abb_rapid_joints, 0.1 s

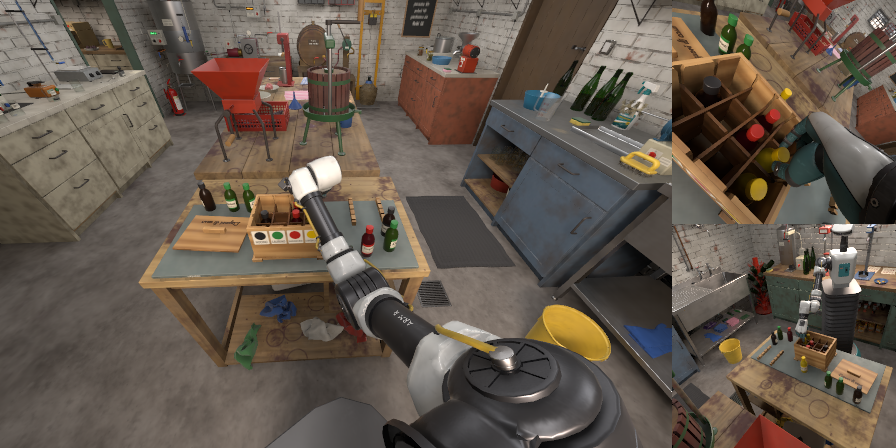R joints 44 12 74 2 -81 11, 640 -355 150, -1 0 -100, 96 -28 0, 9, tips 15 30 124, 16 63 125, 7 45 62, -10 43 56, -22 42 51. Torso joints 355. Base. Head -35 40. Camera 78 -52 663, 60 -43 -67, -57 -82 2
MoveAbsJ [44.4,12.4,74.2,2.5,-80.9,10.8], vmax, fine, tool0;
g_MoveTo 9.1;
Set_thumb [15.4,29.9,124.3];
Set_index [15.5,63.0,125.3];
Set_middle [6.5,44.9,62.2];
Set_ring [-10.0,43.1,56.3];
Set_little [-21.7,42.0,50.9];
Set_torso [355.5];
Set_base [0.0,0.0,0.0];
Set_head [-34.5,40.5];

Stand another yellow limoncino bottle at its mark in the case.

MoveAbsJ [43.6,12.3,73.9,2.4,-79.7,11.0], vmax, fine, tool0;
g_MoveTo 0.0;
Set_thumb [17.0,47.3,118.9];
Set_index [18.0,46.5,119.4];
Set_middle [6.5,45.0,62.1];
Set_ring [-10.1,43.4,56.2];
Set_little [-21.0,41.2,51.5];
